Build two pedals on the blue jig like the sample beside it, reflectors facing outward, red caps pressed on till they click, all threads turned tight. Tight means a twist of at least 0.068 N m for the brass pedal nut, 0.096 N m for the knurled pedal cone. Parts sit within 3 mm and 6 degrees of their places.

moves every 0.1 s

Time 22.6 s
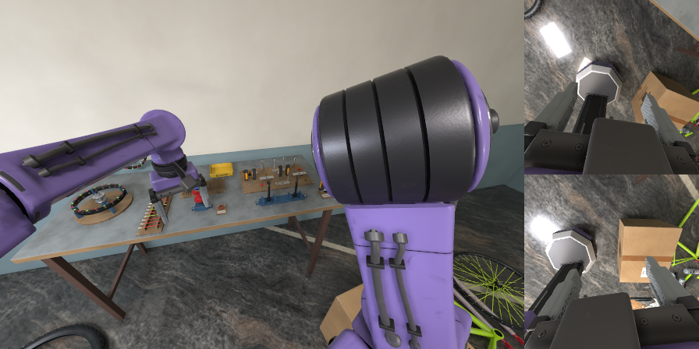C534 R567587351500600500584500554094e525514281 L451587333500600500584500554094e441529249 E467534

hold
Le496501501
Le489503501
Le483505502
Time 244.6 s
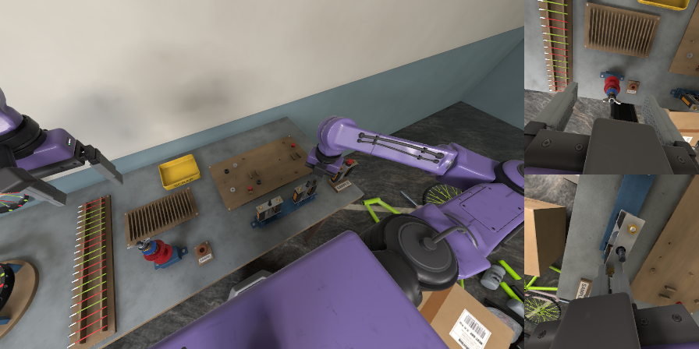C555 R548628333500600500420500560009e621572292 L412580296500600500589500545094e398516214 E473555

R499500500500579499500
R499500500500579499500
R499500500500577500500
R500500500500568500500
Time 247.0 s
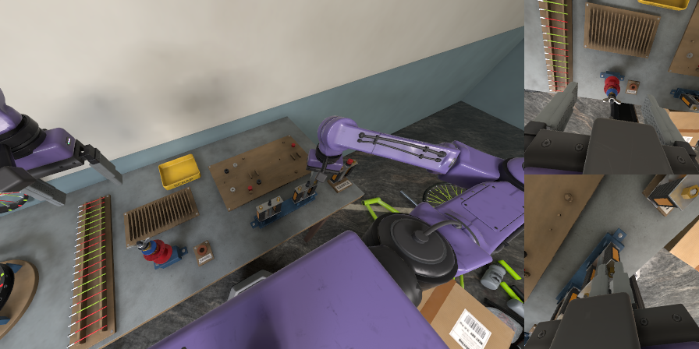C555 R548628333499600500598501479010e621570292 L412579296500600500589500545094e398516213 E473555

hold
R500500500500500500519
hold
hold
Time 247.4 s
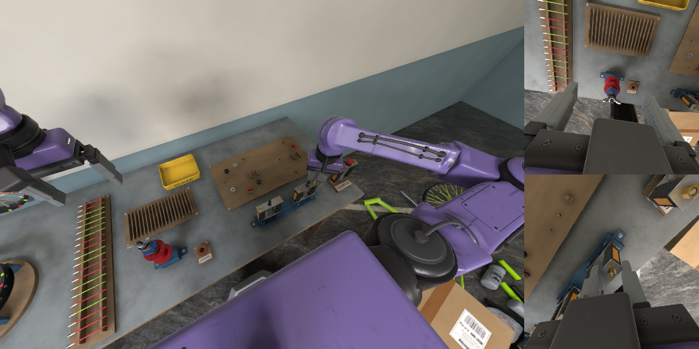C555 R548628333499600500598501478029e621570292 L412579296500600500589500545094e398516213 E473555

hold
R500498500
R500488500
R499476500
R494465500
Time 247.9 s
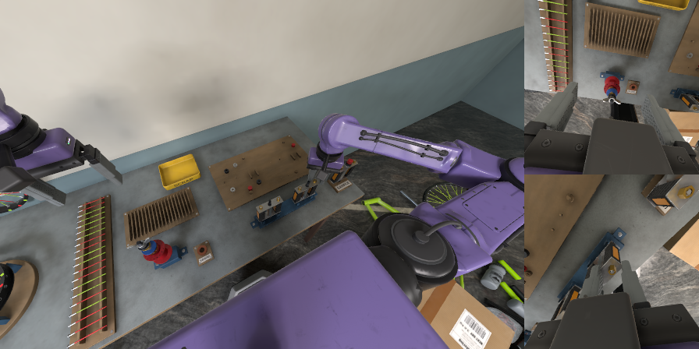C555 R548625333499600500598501478029e621570291 L412579296500600500589500545094e398516213 E473555

R486462501500499500500
R470475503500497500500
R453494505499496500500
R438512505499495500500
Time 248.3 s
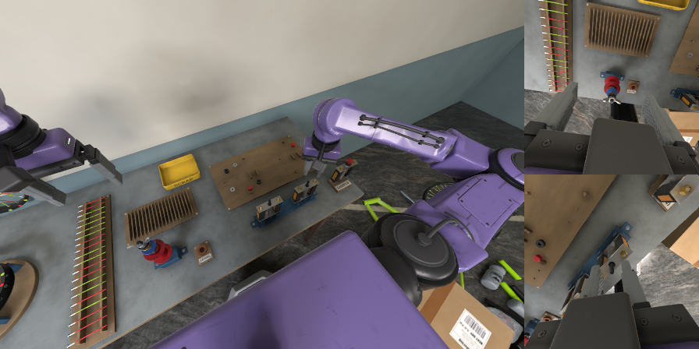C555 R542617334499600500598501480029e617571300 L412579296500600500589500545094e398516214 E473555

R430523506500495500500e450518563 Le500500499
R426528505500495500500
R424530505500495500500
R424531505500495501500
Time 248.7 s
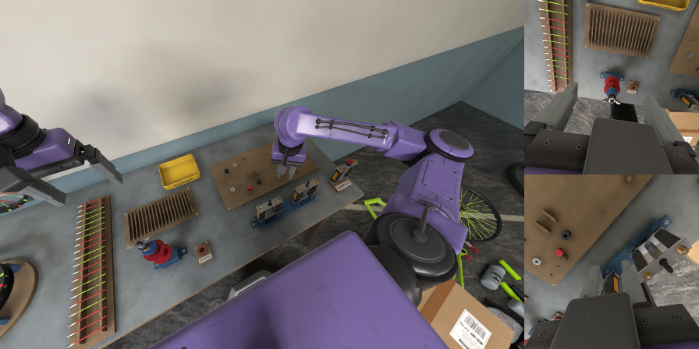C555 R518624336500600499599500486029e600576320 L412579296500600500589500545094e398516213 E473555

R424531505501495501500e430522539
R424531505501495501500e430524531
R424531505501495501500e428524524
R425531505501495501500e428523517
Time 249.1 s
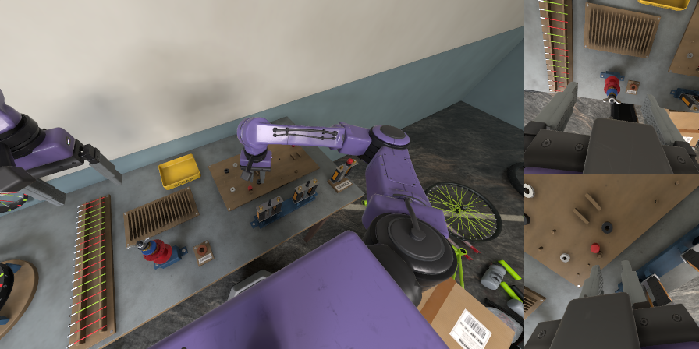C555 R497632338500600499600499491029e577583331 L412579296500600500589500545094e398516213 E473555

R428531505501495501500e431522510
R442531504501496501500e445522503
R459530503501497501500
R477525501
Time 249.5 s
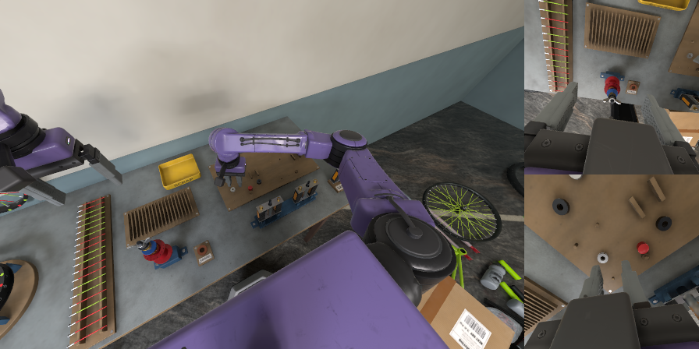C555 R475643340501600499600499496029e558590334 L412579296500600500589500545094e399516213 E473555

R490519501
hold
R499506500500499501500
hold
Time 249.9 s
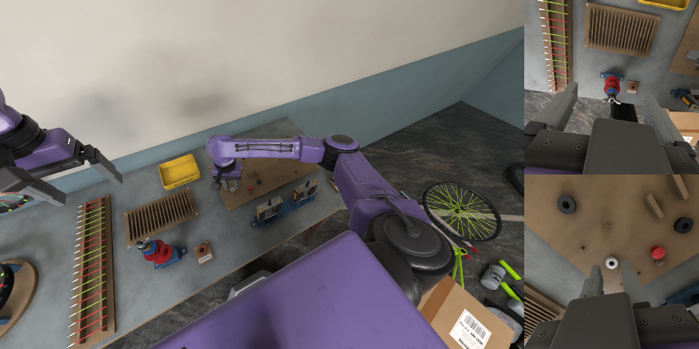C555 R472648340500600500600500497029e555592333 L412579296500600500589500545094e398516213 E473555

R500501500
R500500500500500500500
hold
R500501500
R500506500
R500512501
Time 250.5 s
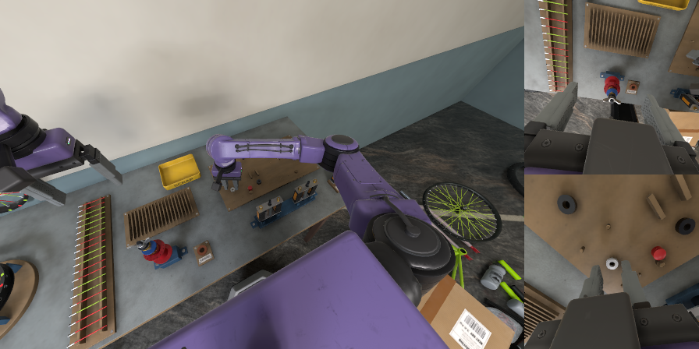C555 R472649340500600500600500497029e555593333 L412579296500600500589500545094e398516213 E473555

R501515501
R501515501
hold
R500505500
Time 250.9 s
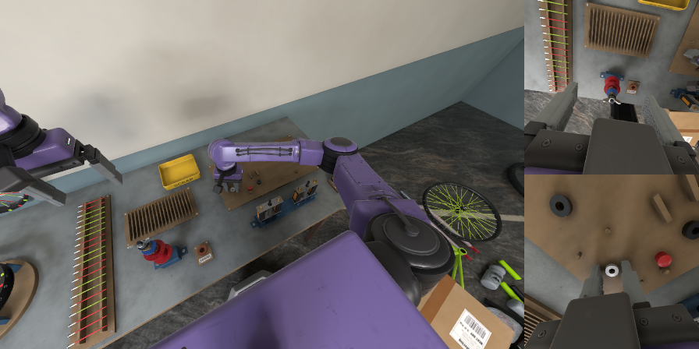C555 R472653340500600499600500497029e555594333 L412579296500600500589500545094e398516213 E473555

hold
hold
hold
R500500500500500500481
hold
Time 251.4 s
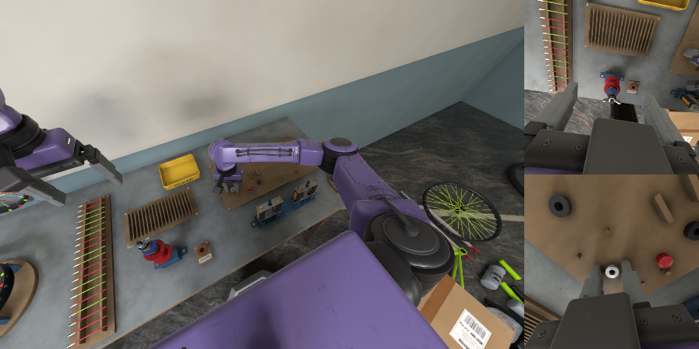C555 R472654340500600500600500497025e555594332 L412579296500600500589500545094e398516213 E473555

hold
hold
R501493499e501501500
R502481498e502494502
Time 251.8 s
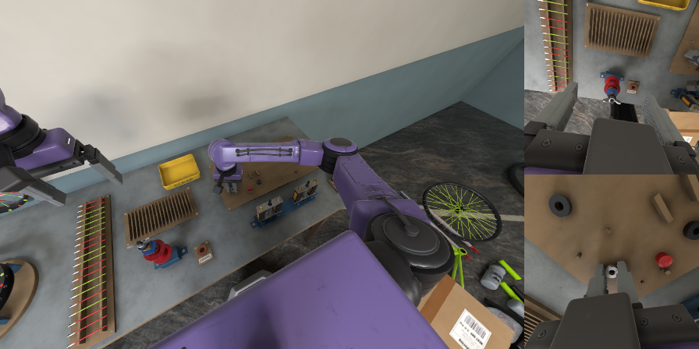C555 R472653340500600500600500497018e555594332 L412579296500600500589500545094e398516213 E473555

R507468495500491500500e509489503
R514458489500475500500e515483504
R523455482500457500500e523483503
R531457475500443500500e529486501
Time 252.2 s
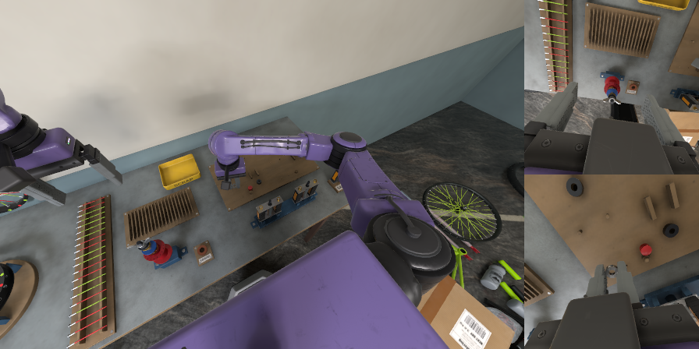C555 R475642337499600500598501518018e560590333 L412579296500600500589500545094e399516213 E473555

R537461471500436500500e533490498
R541465469500432499500e535492496
R542467468500431499500e535494494
R543468467500430499500e535495492
